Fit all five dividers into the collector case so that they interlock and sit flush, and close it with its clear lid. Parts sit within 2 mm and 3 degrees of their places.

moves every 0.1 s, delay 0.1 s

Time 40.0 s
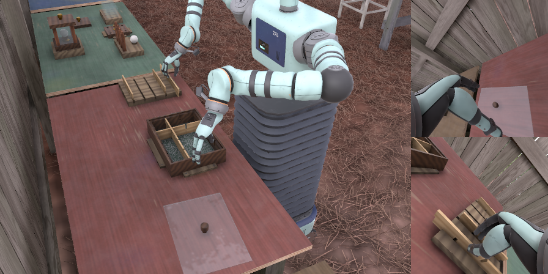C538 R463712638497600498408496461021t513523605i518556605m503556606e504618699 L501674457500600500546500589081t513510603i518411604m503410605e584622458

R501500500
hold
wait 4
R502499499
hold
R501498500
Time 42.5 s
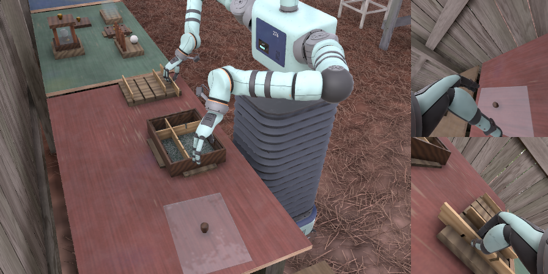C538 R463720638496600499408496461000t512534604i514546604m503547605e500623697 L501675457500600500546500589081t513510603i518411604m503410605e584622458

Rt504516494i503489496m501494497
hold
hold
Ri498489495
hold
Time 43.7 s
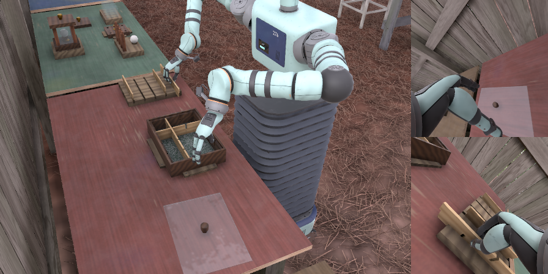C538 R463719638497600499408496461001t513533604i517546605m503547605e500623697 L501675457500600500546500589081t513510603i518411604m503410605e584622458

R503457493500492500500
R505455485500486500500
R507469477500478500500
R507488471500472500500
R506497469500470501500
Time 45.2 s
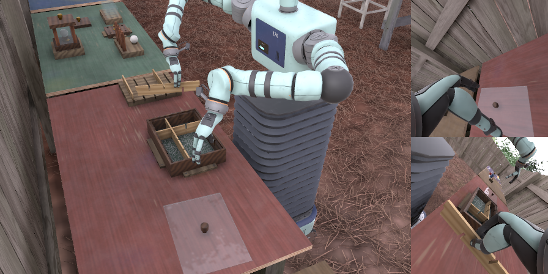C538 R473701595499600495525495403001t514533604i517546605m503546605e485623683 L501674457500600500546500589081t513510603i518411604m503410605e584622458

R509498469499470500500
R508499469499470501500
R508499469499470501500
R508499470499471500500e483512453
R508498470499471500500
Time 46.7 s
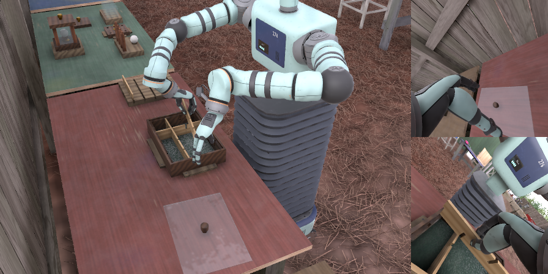C538 R485703546509600499594492534001t514533604i517546605m503546605e475646607 L501675457500600500546500589081t513510603i518411604m503410605e584622458

R501506498499497501500e506509491
R500504501e504508496
R500504502
R501503502
R501502502
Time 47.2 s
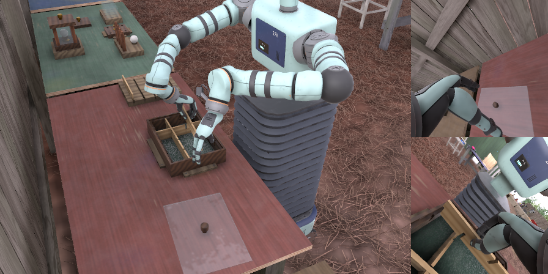C538 R485706544508600498592493538001t514533604i517546605m503546605e478650602 L501675457500600500546500589081t513510603i518411604m503410605e584622458

R500501501
hold
hold
R501498502
hold
R501499502500499500500
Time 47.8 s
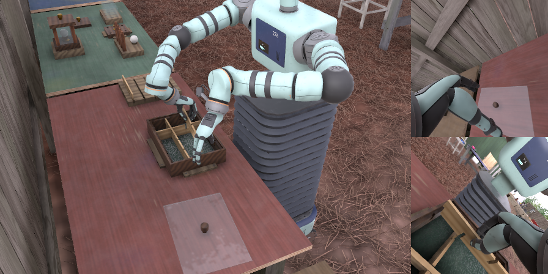C538 R485707544508600498592493538001t514533604i517546605m503546605e478651602 L501675457500600500546500589081t513510603i518411604m503410605e584622458

R503500502499496503500
R505501502498494505500
R504502502498494503500
R502502502499496501500
R501502502
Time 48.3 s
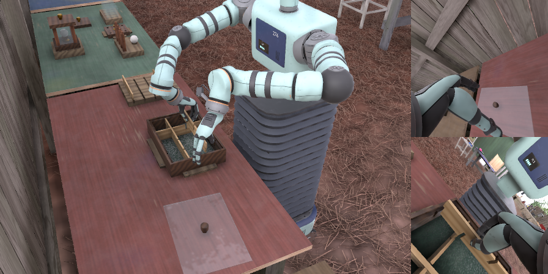C538 R486709544504600497589498546001t514533604i517546605m503546605e478652602 L501675457500600500546500589081t513510603i518411604m503410605e584622458

R501503502
R500502502
R500500503
R500500504
R499500505
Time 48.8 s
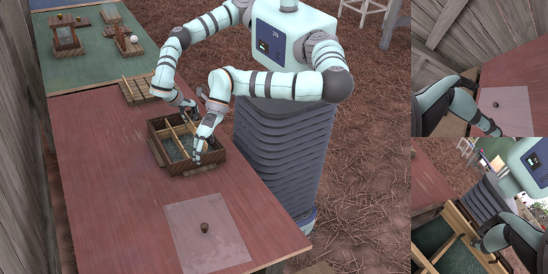C538 R486710545504600497589498546001t514533604i517546605m503546605e478653602 L501675457500600500546500589081t513510603i518411604m503410605e584622458

R499501504
R500501502
R501502501
R501504500
R501506500500499500500
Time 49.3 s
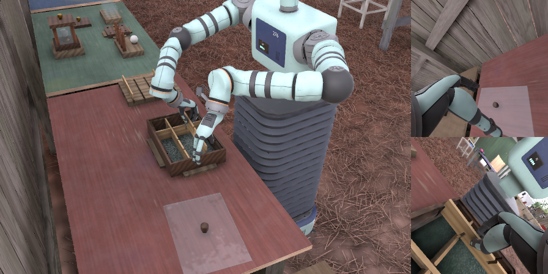C538 R486711545504600497589498546001t514533604i517546605m503546605e478653603 L501675457500600500546500589081t513510603i518411604m503410605e584622458

R501507502
R501506502
R501505501
hold
R501501501
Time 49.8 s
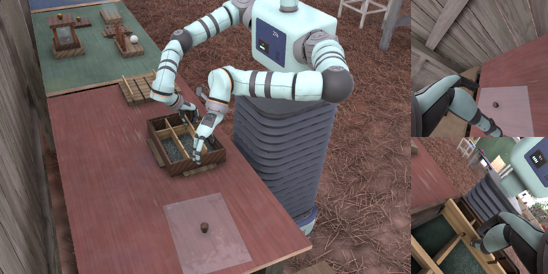C538 R486714545504600497588498547000t514533604i517546605m503546605e480655601 L501675457500600500546500589081t513510603i518411604m503410605e584622458

hold
hold
R500502501498498499500
R500504501497498498500
hold
R501502501
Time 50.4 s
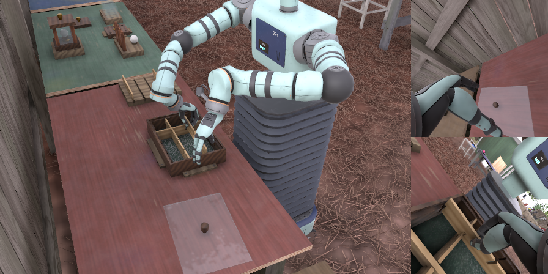C538 R486715545505600495588498548000t514533604i517546605m503546604e480656602 L501675457500600500546500589081t513510603i518411604m503410605e584622458

R500501500499499500500
R499501500
R498500500500501500500
R498500500
R498501499
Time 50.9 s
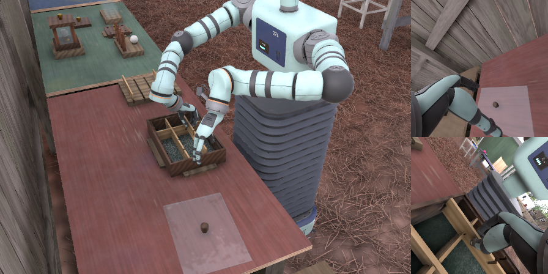C538 R486716545506600494587498549000t514534604i517547605m503546605e480657601 L501674457500600500546500589081t513510603i518411604m503410605e584622458

R498500500
R499500501501501501500
R501500501
R502500501
R502500502
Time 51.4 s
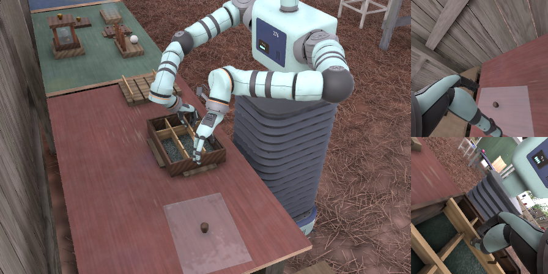C538 R485716544505600496588498548000t514534604i517547605m503546605e481657601 L501675457500600500546500589081t513510603i518411604m503410605e584622458

R503500502
R503500502
hold
R500500501
R499500500
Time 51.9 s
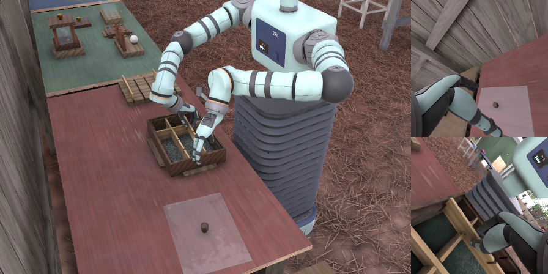C538 R486716545505600496588498548000t515533604i517547605m503546604e480657601 L501675457500600500546500589081t513510603i518411604m503410605e584622458

hold
hold
R500500501
R500499501499500500500
R499499500498499500500
R498499500498499501500
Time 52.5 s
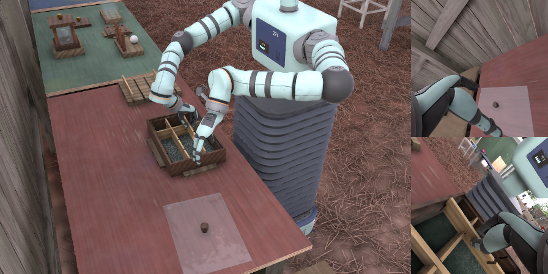C538 R486716545505600495588498548000t515533604i517547605m503546604e480657601 L501675457500600500546500589081t513510603i518411604m503410605e584622458

hold
R500499500
R501499501
R502499501
R504499502
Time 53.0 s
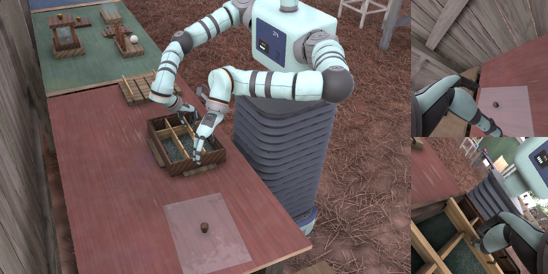C538 R485716544504600494587499549001t515533604i517547605m503546604e480657602 L501674457500600500546500589081t513510603i518411604m503410605e584622458

hold
R502499501
R501499500
R500499500500500500500
hold
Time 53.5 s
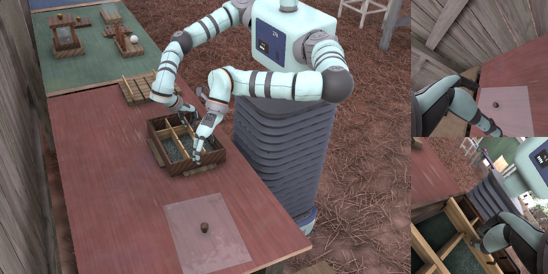C538 R486716545504600494587499549000t515533604i517546605m503545604e480657602 L501675457500600500546500589081t513510603i518411604m503410605e584622458

hold
R500499501498500502500
R500498500496500503500
R500499500497499502500
R500499499
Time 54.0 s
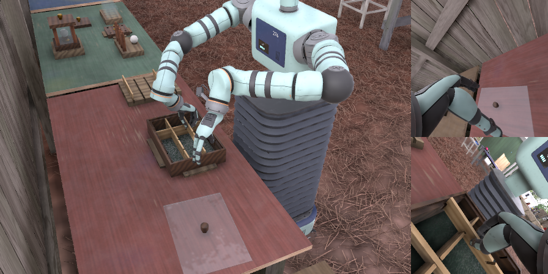C538 R485716544502600492587502549000t515533604i517547605m503545604e479657603 L501675457500600500546500589081t513510603i518411604m503410605e584622458

R501499500
R503499500
R504499501
R504499502
hold
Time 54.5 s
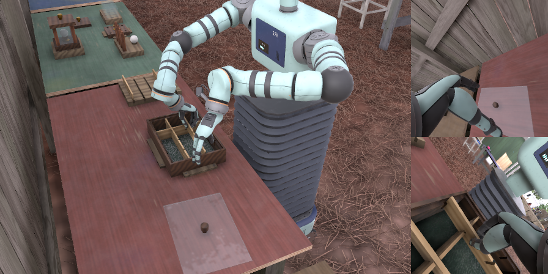C538 R486716544501600491587503549000t516533604i517546605m503545604e479657604 L501675457500600500546500589081t513510603i518411604m503410605e584622458

R502499501t499517493
R501499501500500501500t498517493
R500499501501500501500t497517492
Rt496517492
Rt496518492
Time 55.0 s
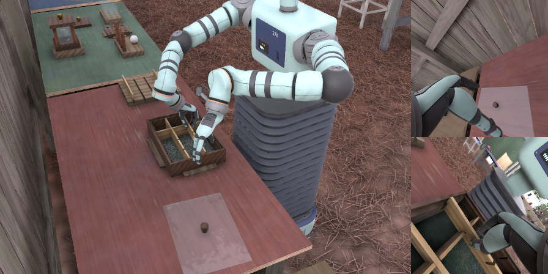C538 R486716545501600492587504549000t515532604i517546605m503545604e479657604 L501674457500600500546500589081t513510603i518411604m503410605e584622458

hold
hold
R501499500497500502500
R500499499495499504500
R500499499
R501499498499499501500
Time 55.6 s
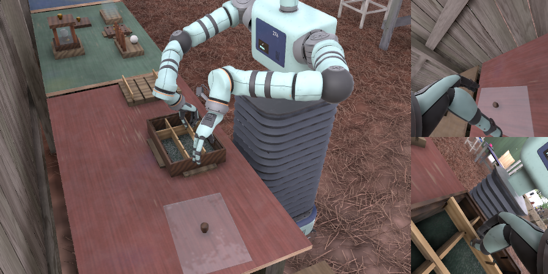C538 R486716544498599488586508550000t514533604i516547605m503545604e478657605 L501674457500600500546500589081t513510603i518411604m503410605e584622458

R502499499
R504499500
R505499500
R505499501
hold
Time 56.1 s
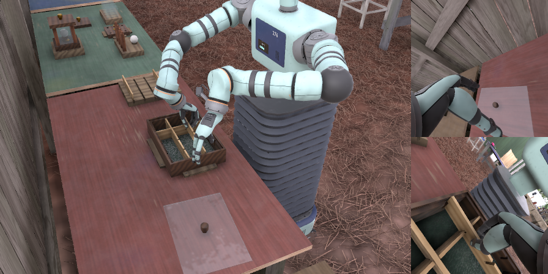C538 R486716544497599488586509550000t514533604i517547605m503545604e478657605 L501675457500600500546500589081t513510603i518411604m503410605e584622458

R503500499
R502500499500500501500
R501499500
R500500500501500500500
hold
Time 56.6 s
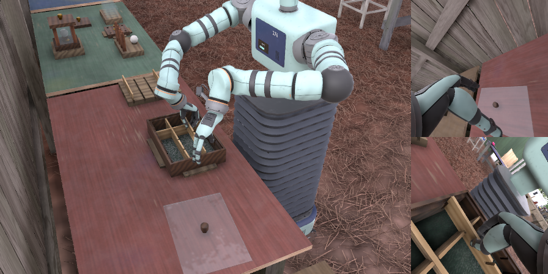C538 R486716545496599488586510550000t514533604i517546605m503545604e478657606 L501674457500600500546500589081t513510603i518411604m503410605e584622458

hold
hold
R500499499499500499500
R499499499498499498500
R499500498
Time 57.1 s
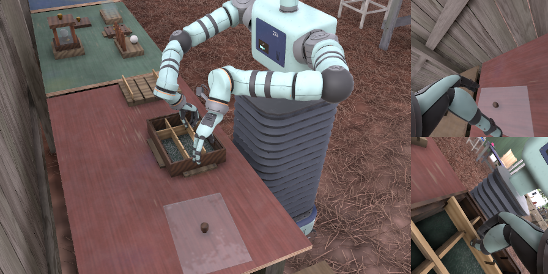C538 R486716544497599488586508550000t514533604i516547605m503545604e478657605 L501674457500600500546500589081t513510603i518411604m503410605e584622458

hold
R502499499
R504499500
R505499500
R505499500
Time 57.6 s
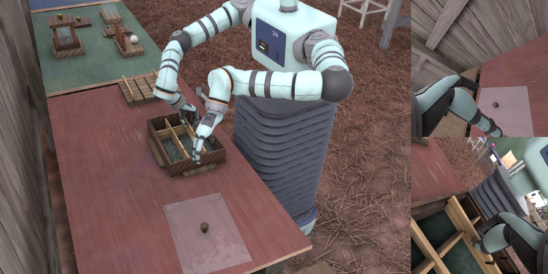C538 R486716544498599487586508551000t514533604i517547605m503546604e479658605 L501675457500600500546500589081t513510603i518411604m503410605e584622458

R504499500
hold
R501499499
R500500500501500500500
hold
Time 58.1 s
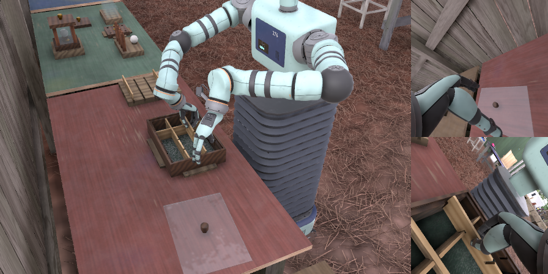C538 R486716544498599487586508551000t513533603i517547605m503546604e478658605 L501674457500600500546500589081t513510603i518411604m503410605e584622458

hold
hold
R499498499501499494500t500504499i501497499m501499500
R498498497502499489500t502520491i500487494m501494497
R498498498501499492500t504533481i499477488m501488494
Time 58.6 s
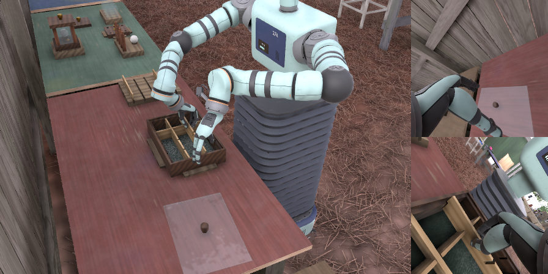C538 R485716544504599489586502551002t514533604i517548605m503546605e479658604 L501674457500600500546500589081t513510603i518411604m503410605e584622458

R500499499t505537476i499474485m501486492
Rt504535476
hold
R502499501i498473484m503486492
R504499501
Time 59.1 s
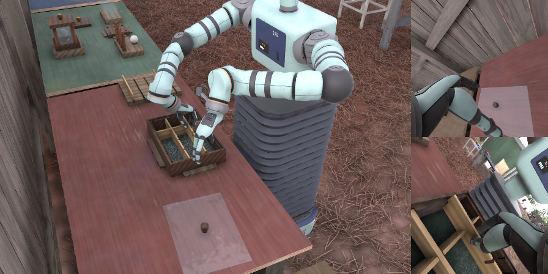C538 R485717544509599490585498552000t515535603i517547605m501546605e481658601 L501674457500600500546500589081t513510603i518411604m503410605e584622458

R504499502
R504499502
hold
hold
R502500501499500499500
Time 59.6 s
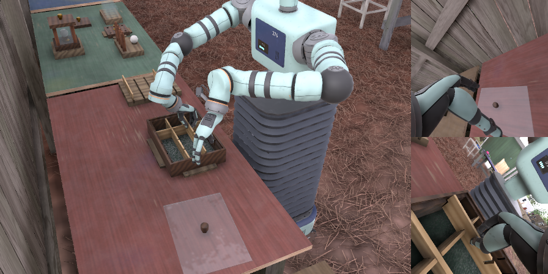C538 R486717544508599490585498552000t515535603i518547605m503545605e480658602 L501675457500600500546500589081t513510603i518411604m503410605e584622458

R501500501
Rt502535477
hold
hold
R500498500499500496500
R499497499499499493500
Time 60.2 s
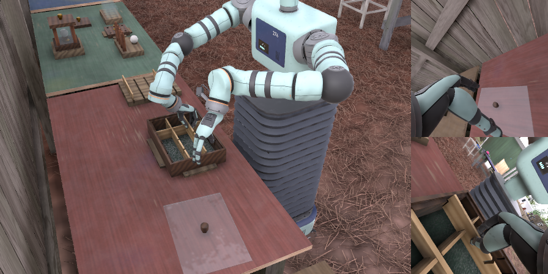C538 R486717544509599489585498552000t515535603i518547605m503545605e480658602 L501675457500600500546500589081t513510603i518411604m503410605e584622458

R499498498500499495500
R500499499500500498500
R501499499499500499500
R502498500
R504498501
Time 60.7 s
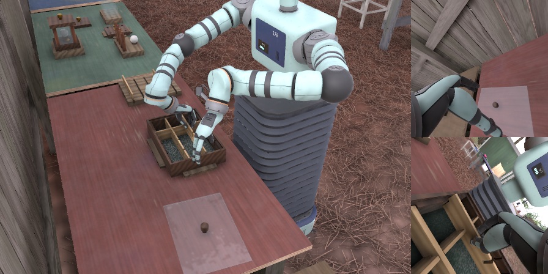C538 R485717543516598489585492553000t515535603i518547605m503546605e482659600 L501674457500600500546500589081t513510603i518411604m503410605e584622458

R505499501t501535477m502485491
R505499501
R506499501
hold
R503499500
